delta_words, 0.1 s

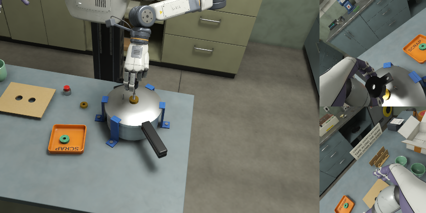R -449 622 1005, 50 58 -65, -87 33 -37, 96, tips 15 -12 123, 21 106 124, 4 106 125, -13 107 122, -28 104 102. L -27 768 846, 0 100 0, 8 0 100, 43, tips 15 -17 124, 24 -74 125, 6 -75 125, -10 -43 56, -22 -42 51. Camera 1777, 7 72 69, 100 -9 0

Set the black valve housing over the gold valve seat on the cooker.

R left 1 L right 12 down 14 near 1 cw 2 close 15t501483497i499508498m500509498r500500500l501501500
